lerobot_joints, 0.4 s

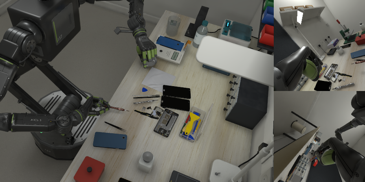R joints -4 62 -23 112 -35 36 -5, 410 -181 812, 85 50 -17, -51 86 -3, 0, tips 20 48 120, 21 60 127, 4 50 122, -9 40 66, -22 39 59. L joints 78 47 -82 118 35 -29 52, 509 9 969, 39 -45 -80, -55 58 -60, 0, tips 22 -44 80, 18 -48 125, 6 -43 74, -10 -40 66, -22 -39 60. Torso joints 336. Camera 715 -805 1783, -17 62 -77, 92 37 9
{"right_j1.pos": -4.2, "right_j2.pos": 62.4, "right_j3.pos": -23.5, "right_j4.pos": 111.8, "right_j5.pos": -34.6, "right_j6.pos": 36.3, "right_j7.pos": -4.7, "right_grip.pos": 0, "right_thumb_x.pos": 19.6, "right_thumb_y.pos": 47.6, "right_thumb_z.pos": 119.8, "right_index_x.pos": 21.0, "right_index_y.pos": 60.2, "right_index_z.pos": 126.7, "right_middle_x.pos": 4.3, "right_middle_y.pos": 50.1, "right_middle_z.pos": 122.3, "right_ring_x.pos": -9.5, "right_ring_y.pos": 40.0, "right_ring_z.pos": 65.9, "right_little_x.pos": -21.6, "right_little_y.pos": 39.0, "right_little_z.pos": 59.3, "left_j1.pos": 78.4, "left_j2.pos": 46.9, "left_j3.pos": -82.2, "left_j4.pos": 117.6, "left_j5.pos": 34.9, "left_j6.pos": -28.8, "left_j7.pos": 51.6, "left_grip.pos": 0, "left_thumb_x.pos": 21.5, "left_thumb_y.pos": -44.1, "left_thumb_z.pos": 80.2, "left_index_x.pos": 17.7, "left_index_y.pos": -47.6, "left_index_z.pos": 124.5, "left_middle_x.pos": 6.0, "left_middle_y.pos": -43.4, "left_middle_z.pos": 74.4, "left_ring_x.pos": -10.1, "left_ring_y.pos": -40.0, "left_ring_z.pos": 66.3, "left_little_x.pos": -22.2, "left_little_y.pos": -38.6, "left_little_z.pos": 59.7, "t1.pos": 336.2}

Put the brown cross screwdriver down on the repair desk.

{"right_j1.pos": -2.4, "right_j2.pos": 51.5, "right_j3.pos": -24.8, "right_j4.pos": 102.2, "right_j5.pos": -31.3, "right_j6.pos": 41.9, "right_j7.pos": -7.7, "right_grip.pos": 0, "right_thumb_x.pos": 16.7, "right_thumb_y.pos": 60.5, "right_thumb_z.pos": 113.6, "right_index_x.pos": 19.8, "right_index_y.pos": 47.1, "right_index_z.pos": 122.1, "right_middle_x.pos": 4.9, "right_middle_y.pos": 45.5, "right_middle_z.pos": 119.9, "right_ring_x.pos": -9.6, "right_ring_y.pos": 40.0, "right_ring_z.pos": 65.8, "right_little_x.pos": -21.5, "right_little_y.pos": 38.9, "right_little_z.pos": 59.3, "left_j1.pos": 78.4, "left_j2.pos": 46.8, "left_j3.pos": -82.2, "left_j4.pos": 117.6, "left_j5.pos": 34.8, "left_j6.pos": -28.9, "left_j7.pos": 51.6, "left_grip.pos": 0, "left_thumb_x.pos": 21.5, "left_thumb_y.pos": -44.2, "left_thumb_z.pos": 80.1, "left_index_x.pos": 17.4, "left_index_y.pos": -48.1, "left_index_z.pos": 124.3, "left_middle_x.pos": 5.7, "left_middle_y.pos": -43.7, "left_middle_z.pos": 74.4, "left_ring_x.pos": -10.0, "left_ring_y.pos": -40.3, "left_ring_z.pos": 67.0, "left_little_x.pos": -21.7, "left_little_y.pos": -38.6, "left_little_z.pos": 60.3, "t1.pos": 336.2}
